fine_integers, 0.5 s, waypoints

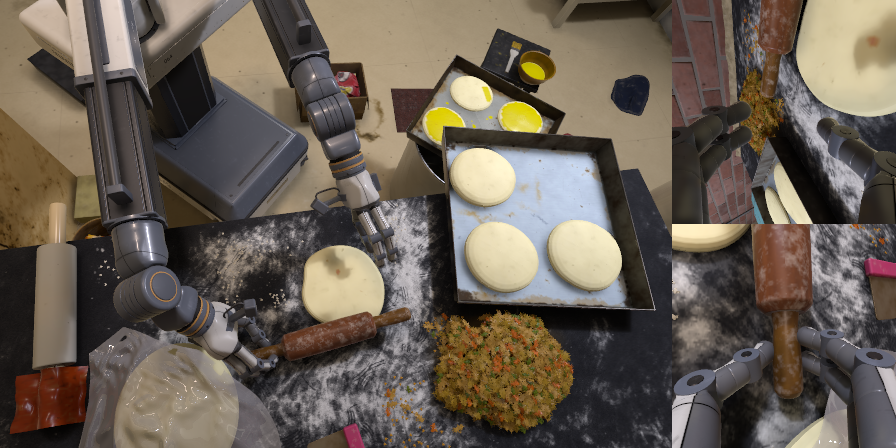R 701 -524 22, 66 13 -74, 64 -61 46, 17, tips 0 -15 144, 12 18 146, -12 19 146. L 763 -274 97, 74 -39 -54, -45 31 -84, 55, tips 0 37 146, 12 -35 147, -12 -35 147. Camera 770 -524 774, -13 34 -93, 82 57 9
70140,-52423,2157,24481,12737,10184,1662,0,-1522,14365,1151,1812,14598,-1152,1887,14589,76321,-27385,9680,-11598,20771,-10825,5518,0,3692,14556,1151,-3535,14675,-1151,-3536,14675

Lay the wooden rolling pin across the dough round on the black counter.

70985,-53123,1804,22797,16071,11024,158,0,533,13379,1151,-86,13878,-1151,11,13895,76334,-27408,9655,-11600,20775,-10817,5528,0,3617,14596,1152,-3570,14679,-1151,-3570,14679
